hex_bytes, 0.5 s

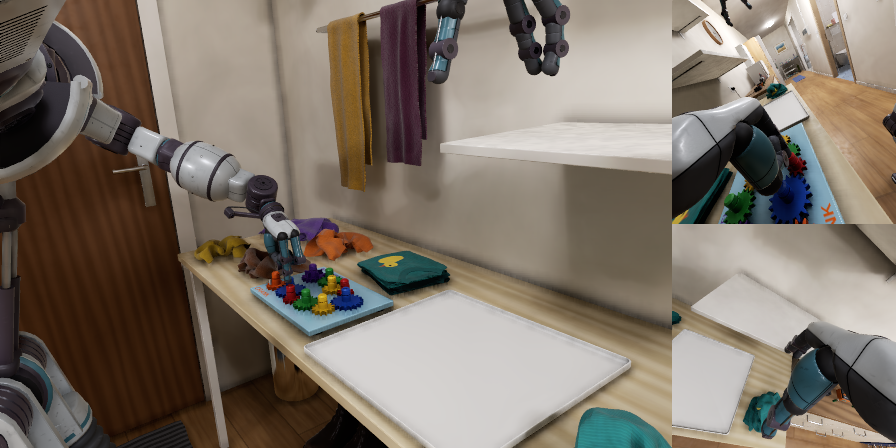R 181 -9 608, 0 100 0, 92 0 38, 119, tips 21 -14 152, 30 130 154, 6 130 155. L -151 433 1140, 11 94 -33, -55 33 77, 0, tips 30 -54 100, 26 -59 153, 9 -54 93. Camera 518, -2 26 96, 100 8 0

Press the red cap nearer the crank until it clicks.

7FD8028008008008010008008008008008008008008008007DF8598E4800800801FFF80080080080580280D800800800
